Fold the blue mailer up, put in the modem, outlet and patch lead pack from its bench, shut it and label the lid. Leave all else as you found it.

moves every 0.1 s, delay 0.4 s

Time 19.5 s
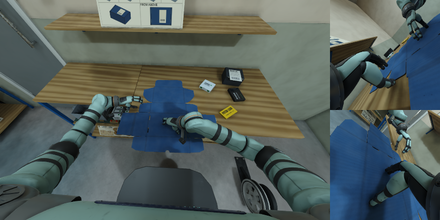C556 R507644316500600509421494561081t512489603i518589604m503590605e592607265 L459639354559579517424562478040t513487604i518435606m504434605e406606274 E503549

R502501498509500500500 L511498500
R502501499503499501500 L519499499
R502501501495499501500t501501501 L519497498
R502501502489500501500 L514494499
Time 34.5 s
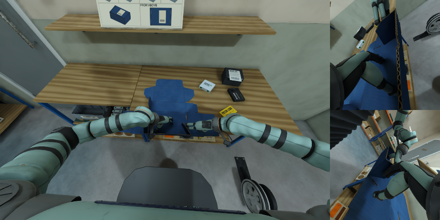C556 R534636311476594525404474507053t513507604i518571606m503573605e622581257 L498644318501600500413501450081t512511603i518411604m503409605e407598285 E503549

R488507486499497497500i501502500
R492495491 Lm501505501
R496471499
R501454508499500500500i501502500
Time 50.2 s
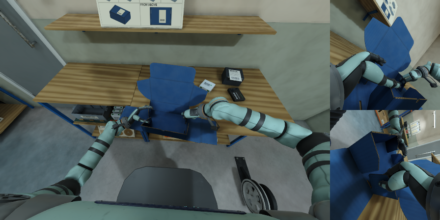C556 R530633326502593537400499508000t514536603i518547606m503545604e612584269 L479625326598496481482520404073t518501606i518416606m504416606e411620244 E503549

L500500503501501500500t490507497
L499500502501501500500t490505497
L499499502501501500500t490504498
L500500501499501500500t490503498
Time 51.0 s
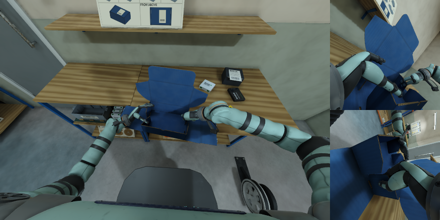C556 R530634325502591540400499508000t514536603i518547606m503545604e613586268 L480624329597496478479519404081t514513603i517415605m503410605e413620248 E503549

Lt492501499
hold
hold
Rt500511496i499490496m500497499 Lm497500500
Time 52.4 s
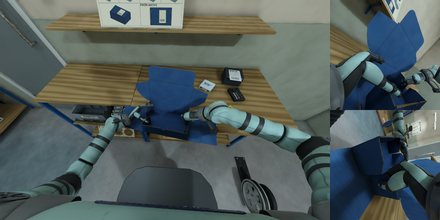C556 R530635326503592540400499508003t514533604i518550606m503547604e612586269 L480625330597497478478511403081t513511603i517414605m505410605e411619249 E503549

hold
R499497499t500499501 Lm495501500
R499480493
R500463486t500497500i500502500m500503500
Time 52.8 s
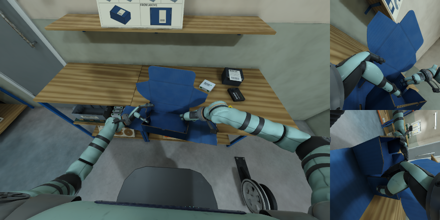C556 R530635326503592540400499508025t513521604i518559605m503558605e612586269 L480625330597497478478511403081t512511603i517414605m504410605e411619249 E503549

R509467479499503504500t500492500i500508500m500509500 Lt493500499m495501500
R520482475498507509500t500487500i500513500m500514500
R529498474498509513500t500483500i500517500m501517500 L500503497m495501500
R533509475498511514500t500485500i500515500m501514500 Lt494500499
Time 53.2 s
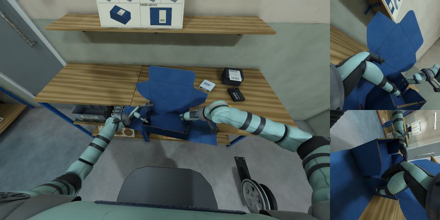C556 R530627323503592540400499509027t513519605i518559605m503559605e615582269 L480625330597497478478511403081t512511603i517414605m504410605e411619249 E503549

R534513475498511514500i500509500 L499503497
R534514475499511514500 L499503496
R534514475499511514500 L499503497m495501500
R533514474498511515500
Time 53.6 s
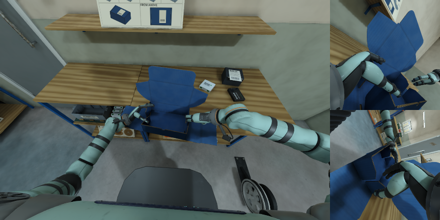C556 R539623313494592538403485519057t513505605i518575605m503575606e626577251 L480625329597497478478511403081t512510603i517414605m503410605e411619248 E503549

R533515475498511514500 Lt494503498
R535515477498511514500
R536514476498511514500 Lm496501500
R534514475498511514500 Lt494504498
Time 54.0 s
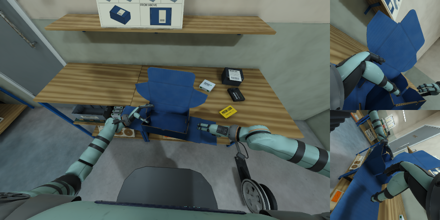C556 R554630302480590538413466535070t513498605i518581605m504580606e633566233 L480625329597497478478511403081t512509604i517413605m503410605e411620248 E503549

R533514474498511514500
R532514475498511513500 Lt494503498m497501500
R520509484499507508500 Lt495502498
R506503495 Lt496502498m497500500
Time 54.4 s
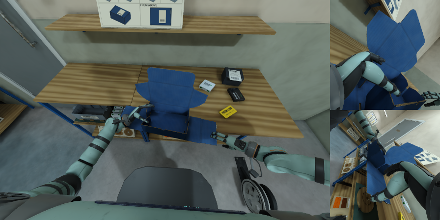C556 R569636291467586540430450550070t513498605i518581605m504580606e635555230 L480625329597497478478511403081t511510603i517413605m503411605e411620248 E503549

Lt497502498
Lt499502499
Lt501502499
Lt498501499
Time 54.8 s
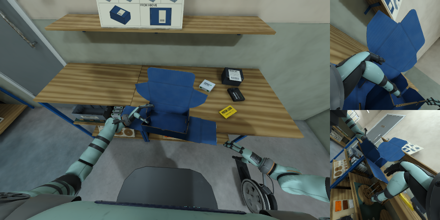C556 R579641283459580543445440559070t513498605i518581605m504580606e634556227 L480625329597497478478511403081t511511602i518413605m503411605e410620248 E503549

Lt500501500
R498499501 Lt499500500
Lt496499500
Lt496498500
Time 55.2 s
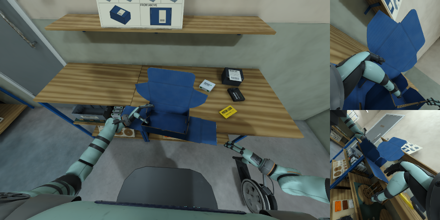C556 R579641283460581543445441559070t513498605i518581605m504580606e635556226 L480625329597497478478512403081t514513602i518413605m504411605e411620248 E503549

Lt499499500
Lt496499500m496500500
R499506500500499501500 Lt497499500
R497522501501498502500 Lt500499500
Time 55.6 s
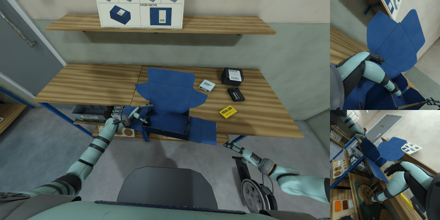C556 R579641283460581543445441559070t513498605i518581605m504580606e635556227 L480625329597497478478512403081t514512602i518413605m503411605e411620248 E503549

R496535502503497502500 Lt496499500
R496538502503496502500 Lt497499500
R491533506502497502500 Lt496500500m496500500
R482523512501498501500 Lt497500500
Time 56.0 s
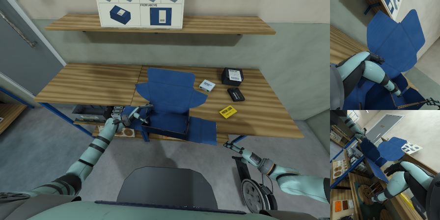C556 R579644283458580543445440558070t513498605i518581605m504580606e634562227 L480625329597497478478512403081t513511602i518413605m503410605e411620248 E503549

R480505513 Lt499500500
R488480507
R495463502500499500500e510471501 Lt496500499
R494459502500497500500 Lt498501499
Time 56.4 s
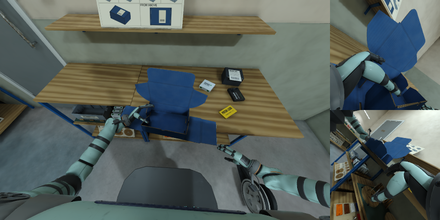C556 R575659286453576544445435552070t513498605i518581605m504580606e629578230 L480625329597497478478512403081t513510603i518413605m503410605e411620248 E503549

R490459507500494500500m499501500 Lt499501499
R484459513500490500500 Lt496501499
R477460519501487500500 Lt497500500
R471461523500486501500m500502499 Lt496499500
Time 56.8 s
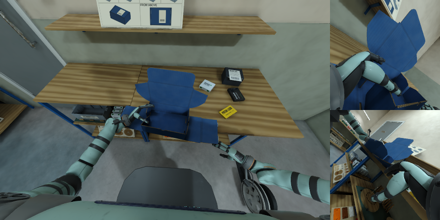C556 R570650288452576543444435552070t513498605i518581605m504580606e632569231 L480625329597497478478512403081t513510603i518413605m504410605e411620248 E503549

R467464526500486501500 Lt497500500
R463469527501486501500 Lt498500500
R461474527502487503500 Lt496500500
R463479525502488506500 Lt497500500
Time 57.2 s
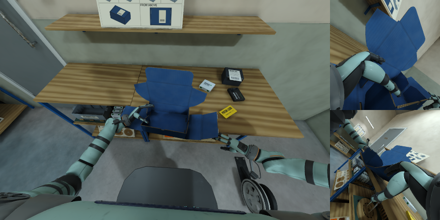C556 R562633295446576536436435542070t513498605i518581605m503581606e633559238 L480625329597497478478512403081t513510602i518413605m504410605e411620248 E503549

R465487523502489508500m500500501
R466496521503491507500i500502500 Lt496500499
R469503518502494505500
R473509515501495503500m500499500
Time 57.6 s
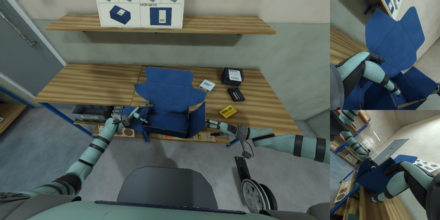C556 R546621306437574525431432527070t513498605i518579606m503582605e630561253 L480625329597497478478512403081t513510603i518413605m504410605e411620248 E503549

R477512513500497500500 Lm496501499
R480511511499499497500
R484510508499500493500 Lt499501499
R489508504498500487500t500508501i500496501m500497500 Lt497500499m496500500
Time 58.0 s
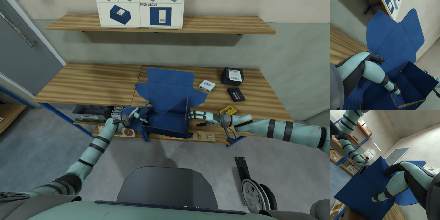C556 R532620315428566518436425516071t513498605i518581606m503581606e622570266 L480625329597497478478512403081t512509603i518413605m504410605e411620248 E503549

R493507502496500483500t500508501 Lt498500499
R495508501496501481500 Lt499501499m496499500
R495508500496501482500 Lt501502499
R496508500496500483500 Lt497502499
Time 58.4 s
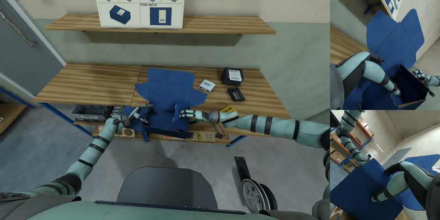C556 R525625319432571516430430516072t513497604i518581606m503581605e617570273 L480625329597497478478512403081t512509602i518413605m504411605e411620248 E503549

R497509500496500483500 Lm496500500
R498510500496500483500t501505500i500498500m500499500 Lt497501500m496500501
R498510500497500482500 Lt500501500
R499510500499501481500t500503500i500498500m500499500 Lt498499500
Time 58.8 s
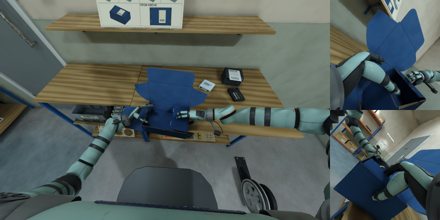C556 R524629320453588511415452520065t512501605i518578606m504578605e613559281 L480625329597497478478512403081t514509602i518413605m504410605e411620248 E503549

R500511500501501480500t500503500i500497500m500498500 Lt498497500
R500510501503501481500t500503500 Lt496497500
R501507501506501484500t500503500m500497500 Lt497497500
R503504500509501490500t500503500i500497500m500497500 L499502498498500500500t500499500
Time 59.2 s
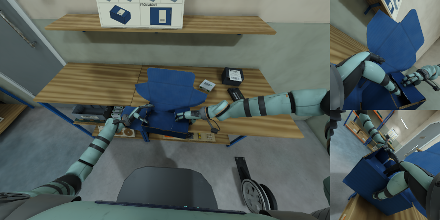C556 R524634320477597507405476522060t513505605i518577606m504577605e603547291 L480625329597497478478512403081t513510602i518413605m504410606e411620248 E503549

R504502500510500495500t500503500i500497500 Lt498499500
R504501500511500497500i499496500m500498500 Lt498500500m496502500
R504501501511500498500t500503500i499495500m500497500 Lt496500500m495502499
R504500501510500498500 Lt497500500
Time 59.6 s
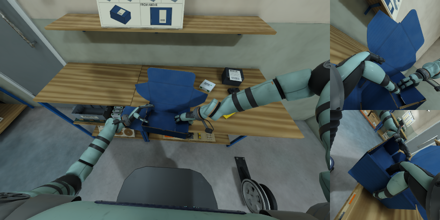C556 R526638320502599514403498523055t513508605i518576606m504575605e595541297 L480625329597497478478512403081t513506602i518413605m504410606e411620247 E503549

R504500500508500498500t500503500i500494500m500497500 Lt501500500
R504500500t500503499i500495499 L500501499497500500500t497499500
R504499499t500503499i500494499m500497499 L500501499496500500500
R505499498t500504499i500494499m500496499 L500501498496500500500t498501500
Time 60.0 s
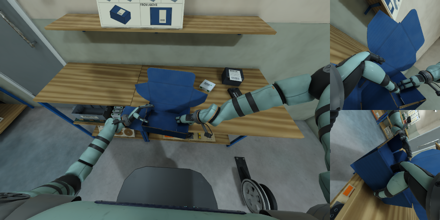C556 R527639321506596529402499522050t513511605i518574606m504572605e599545295 L480625329597497478478512403081t513507603i518413605m504411605e411620247 E503549

R505499498t500504500i500493500m500495500 L500501498496500500500t500503500
Rt500504500m500495500 Lt501504501m495500501
Ri500494500
Rt500504499i500493499m500495499 Lt499502500
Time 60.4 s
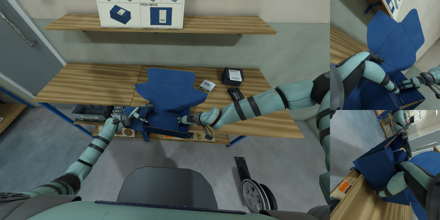C556 R529639321507594534403500522044t513514604i518571605m504570605e601546293 L480625328597497478478510403081t511506603i518413605m504411605e410619247 E503549

Rt500506499i500492499m500495500 Lt500501499
R501498499t500507499i500492499m500495500 Lt500501500
Rt500507499i500492499m500495500
R501499499t500507499i500491499m500494499 Lt499501500
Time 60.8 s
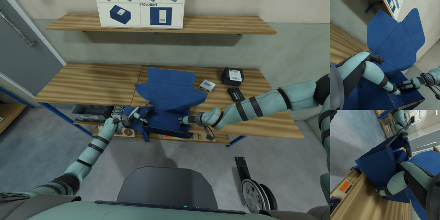C556 R530639321507594534403500522036t513518604i518567605m504566605e601546293 L480625328597497478478509403081t513510603i518413605m504410605e410619247 E503549

Rt500507499i499490499m500493499 Lm495501500
Rt501508498i499490499
Rt501510497i499489498m500493499
Rt501512496i500488497m500492498 Lm495501499
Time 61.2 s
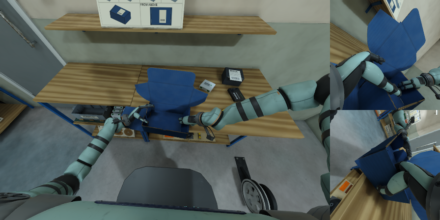C556 R530639321507594534403500522025t513525603i518562605m504562605e601546293 L480625328597497478478509403081t514511603i518413605m504410606e410619247 E503549

Rt501513496i500487497
Rt501514496
Rt501515495i500486497m500492498 Lt498499500
Rt502516494i500486496
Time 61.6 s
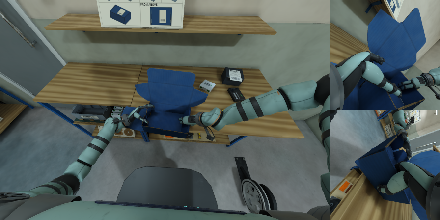C556 R530639321507594534402499522022t513526603i517560605m503560606e602546293 L480625328597497478478508403081t514511603i518413605m503411606e410619247 E503549

hold
Rt502518493i499485496m500491497
hold
Rt502519492i499484495m501490496 Lt498501499m495499500
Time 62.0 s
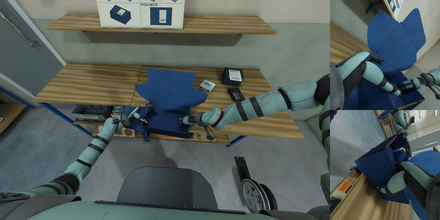C556 R530639321507594534402499522021t513526603i518560605m503559606e602546293 L480625328597497478478508403081t513510603i518413605m503411605e410619247 E503549

hold
Rt502521492i500482495
Rt502522491i500482495m500489497
Rt502523490i499482494 Lt497501499
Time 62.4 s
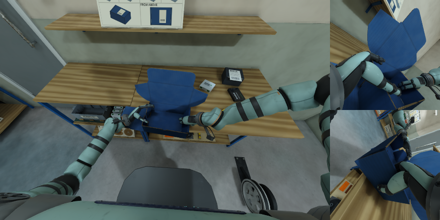C556 R530639321507594534402499522020t513527603i517560605m503559605e602546293 L480625329597497478478508403081t513509603i518413605m503411605e410619247 E503549

Rt503525489i499483494m500490497
Rt503526488i499484494m500491497 Lt497500499
Rt503525488i500486495m500491497 Lt497498500
Rt503523488i499486495m500492497 Lt497497501
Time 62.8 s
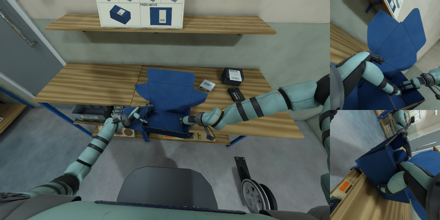C556 R530639321507594534403499522013t513529603i518554604m504554604e601546293 L480625329597497478478508403081t514510603i518413605m503410605e409619247 E503549

Rt503524488m500491497 Lt497496501
Ri499485494e506507496 Lt498496501
Rt503525487e513518490
Re516525486 L499502499t498498500m496500500
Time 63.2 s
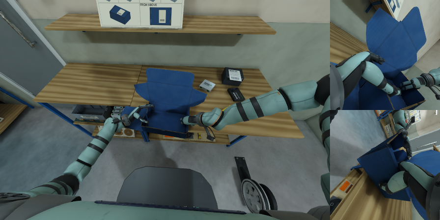C556 R530639321507594534403500522004t514533602i518549604m503550604e601546293 L480625329597497478478508403081t513508603i518413605m503410605e409619248 E503549

Re516529484
Re516532482 Lt497501499
Re514535480
Re512537477
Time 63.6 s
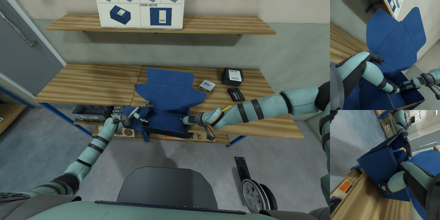C556 R530639321507594533403500522004t513533602i517549604m503550604e606553289 L480625329597497478478508403081t513504604i518413605m503410605e409619248 E503549

Re509540475
Re505543474 Lt498500500
R498499500e500546472
Re495549469
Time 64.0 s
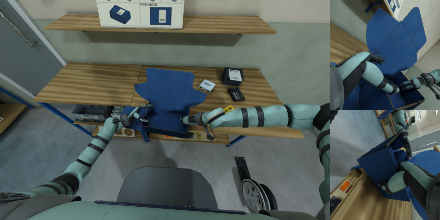C556 R530639321507594533402500522004t513533602i517549604m503550604e612567281 L480625329597497478478508403081t513505603i518413605m503410605e409619248 E503549

Ri499487494m501491495e489549468 Lm496501500
Re490535477
R499499500
hold
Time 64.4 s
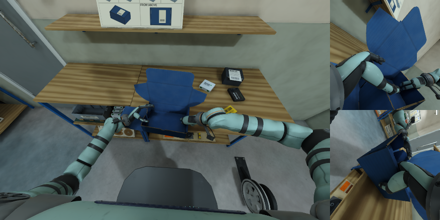C556 R530639321507594533402500522004t513533602i517549604m503550604e612586269 L480625329597497478478508403081t513505603i518413605m503410605e409619248 E503549

hold
hold
R499504500t502521489i501488495m501492496
R499509500t502517493i501491497m501493497
